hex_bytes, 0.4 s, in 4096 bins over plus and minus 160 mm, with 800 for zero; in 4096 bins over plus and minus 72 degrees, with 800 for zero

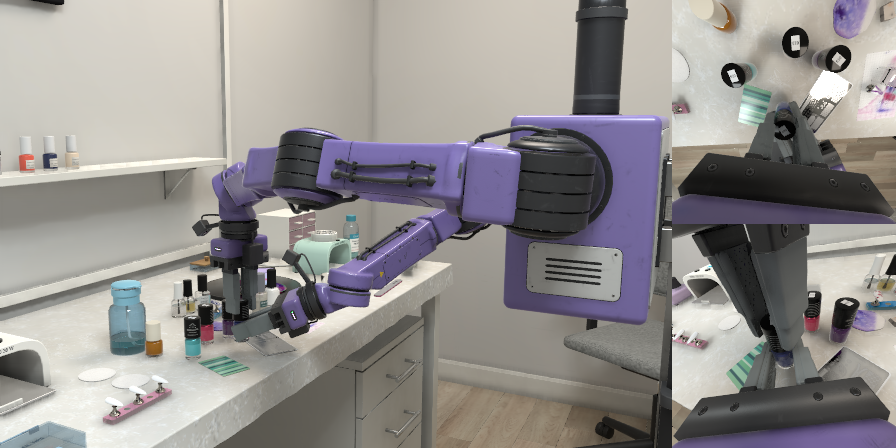R -168 375 1163, -92 38 5, 6 0 100, 27. L -170 329 1163, 0 100 0, 66 0 75, 27. Camera 423, 0 16 99, 100 0 0

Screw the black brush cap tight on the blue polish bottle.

800800800800800800C69800800800800800800C58
